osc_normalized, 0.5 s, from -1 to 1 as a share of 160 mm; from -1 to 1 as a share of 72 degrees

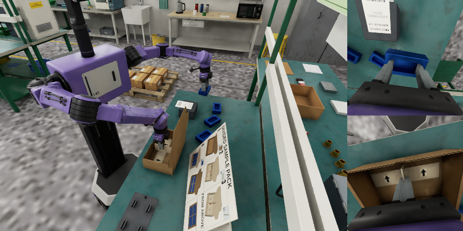R 452 52 55, 0 0 -100, -33 94 0, 2. L 423 555 179, 12 3 -99, -23 97 0, 59. Base. Camera 916 -433 820, -48 61 -63, 79 61 0

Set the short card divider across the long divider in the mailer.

[-0.007, 0.003, -0.031, -0.002, 0.001, 0.001, 0.54, -0.016, -0.758, 0.320, -0.002, -0.003, 0.013, -0.47, 0.000, 0.000, 0.000]
